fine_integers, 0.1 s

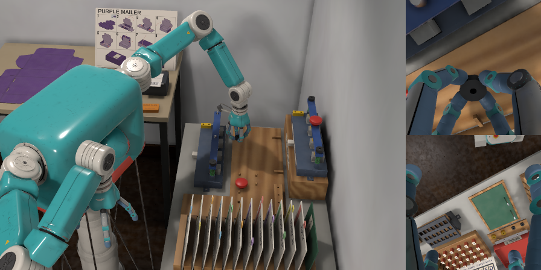R 282 -248 401, 0 0 -100, 79 62 0, 126, tips 0 -73 123, 72 0 123, 0 72 123, -72 0 123. L 306 562 110, 1 1 -100, -63 78 0, 21, tips 0 17 122, 17 0 123, 0 -17 122, -17 0 123. Base. Camera 896 -935 1388, -35 70 -62, 89 45 1
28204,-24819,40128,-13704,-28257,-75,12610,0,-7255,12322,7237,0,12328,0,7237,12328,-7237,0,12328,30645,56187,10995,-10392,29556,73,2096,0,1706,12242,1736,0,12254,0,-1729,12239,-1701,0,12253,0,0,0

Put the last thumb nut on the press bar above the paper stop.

28212,-24828,40126,-13705,-28260,-79,12610,0,-7253,12323,7235,0,12329,0,7235,12329,-7235,0,12329,28092,58246,11974,-12588,28783,152,629,0,138,11358,-522,0,10950,0,473,10937,601,0,10949,-5,2,1
